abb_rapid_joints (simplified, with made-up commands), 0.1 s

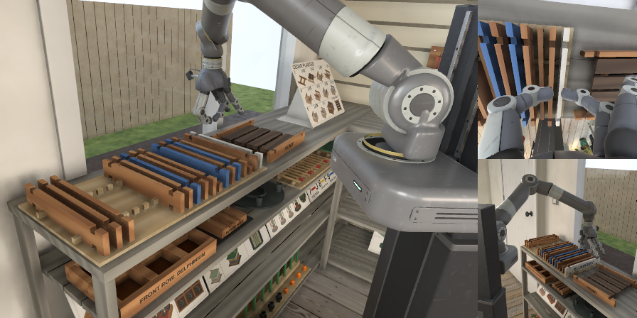R joints 8 55 -64 94 30 76 22, 428 -459 124, -3 -4 -100, -63 -78 5, 12, tips 0 -19 158, 30 122 160, 0 16 160, -30 124 158. Torso joints 790. Base. Camera 434 618 448, -9 -92 -39, -100 7 6
MoveAbsJ [8.0,54.8,-64.2,94.2,30.0,76.1,22.4], v10, fine, tool0;
g_MoveTo 11.9;
Set_thumb [0.0,-18.9,157.9];
Set_index [30.3,121.7,159.7];
Set_middle [0.0,16.3,159.6];
Set_ring [-30.3,123.5,158.1];
Set_torso [790.0];
Set_base [0.0,0.0,0.0];

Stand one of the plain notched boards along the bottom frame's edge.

MoveAbsJ [7.0,56.8,-64.4,93.4,31.7,76.5,23.4], v150, fine, tool0;
g_MoveTo 11.5;
Set_thumb [0.0,-18.6,158.3];
Set_index [30.3,125.5,156.0];
Set_middle [0.0,16.6,159.3];
Set_ring [-30.3,125.5,156.9];
